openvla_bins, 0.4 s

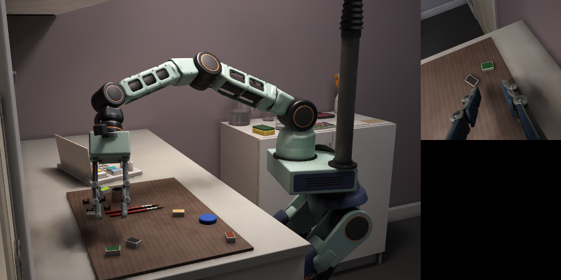R -227 158 1050, 10 93 -34, -97 2 -24, 43. Base. Camera 482, -1 -97 -24

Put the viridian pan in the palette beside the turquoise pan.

139 149 81 114 136 119 79 128 128 128
